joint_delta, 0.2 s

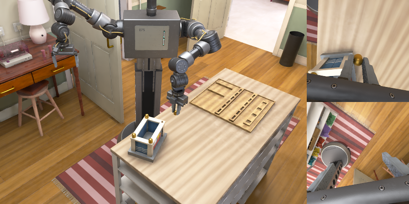R joints -2 128 2 123 -67 31 130, 344 -506 338, 0 0 -100, 0 -100 0, 110. L joints 104 8 -116 78 -70 19 115, 590 109 173, 0 0 -100, 71 71 0, 21. Torso joints 804. Base. Camera 1761 -136 1141, -79 8 -61, 8 100 3

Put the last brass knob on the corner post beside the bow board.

R501499499500500500499500 L495433496407491532480479
